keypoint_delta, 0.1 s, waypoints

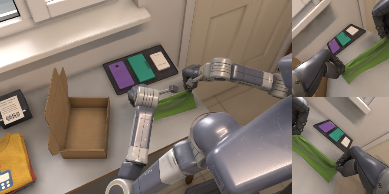R 168 1044 753, -4 100 -6, -53 3 84, 0, tips 15 35 124, 22 49 125, 2 47 124, -12 47 122, -28 49 109. L -4 1043 673, 8 100 0, 32 -3 -95, 0, tips 16 -39 124, 21 -49 125, 5 -50 124, -12 -47 122, -28 -49 110. Base. Camera 1142, 0 83 56, 100 0 0

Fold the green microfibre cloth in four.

R497468503510497485510500485t504535483i496479489m502492496r500500500l500500500 L499468504505498483506501483t504467482i498519490m500507496r500500500l500500500 B500500500
